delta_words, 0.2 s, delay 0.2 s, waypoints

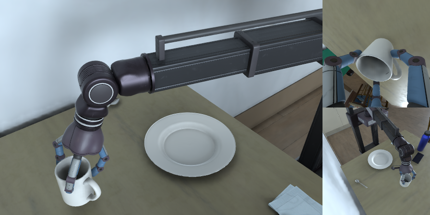R -208 584 494, -32 94 -12, 81 21 -55, 73, tips 0 -45 146, 39 22 146, -38 22 146. Camera 702, -1 62 78, 100 1 0

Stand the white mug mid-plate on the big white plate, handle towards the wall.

R right 70 away 50 tipleft 1 close 15t500530491i460481483m538476483
